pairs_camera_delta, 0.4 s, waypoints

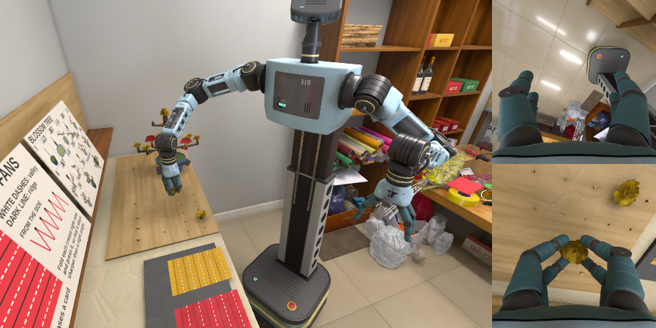R -319 111 1106, -2 89 46, 56 40 -73, 15, tips 20 -14 131, 19 17 131, -19 17 131, -19 -16 130. L 381 161 704, -2 88 47, -76 -32 57, 112, tips 19 66 131, 19 -66 131, -19 -66 131, -19 66 131. Base. Camera 751, 2 -88 -47

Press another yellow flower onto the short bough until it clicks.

R: position x=-87 y=-136 z=+57 rotation rx=+0.0 ry=+4.6 rz=+2.2 grip=-15 thumb thumb_x=-1 thumb_y=+12 thumb_z=-5 index index_x=+0 index_y=-16 index_z=-6 middle middle_x=+0 middle_y=-19 middle_z=-7 ring ring_x=+0 ring_y=+15 ring_z=-6 | L: position x=+0 y=+0 z=+0 | base forward=+0 left=+0 turn_left=+0.0
